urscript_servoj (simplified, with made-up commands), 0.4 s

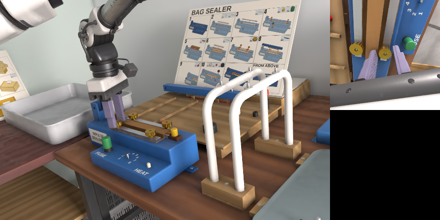R joints 44 109 -107 130 -86 66 157, 590 106 62, 0 0 -100, -97 -26 0, 32. Torso joints 660. Base. Camera 113 -474 328, 71 62 -33, 60 -78 -15
servoj([0.7680, 1.8964, -1.8632, 2.2706, -1.4973, 1.1433, 2.7453])
rq_move(181)
set_torso([0.660])
set_base([0.000, 0.000, 0.0000])

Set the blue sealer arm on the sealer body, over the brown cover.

servoj([0.7742, 1.9083, -1.8433, 2.2711, -1.4761, 1.1512, 2.7415])
rq_move(167)
set_base([0.000, 0.000, -0.0001])
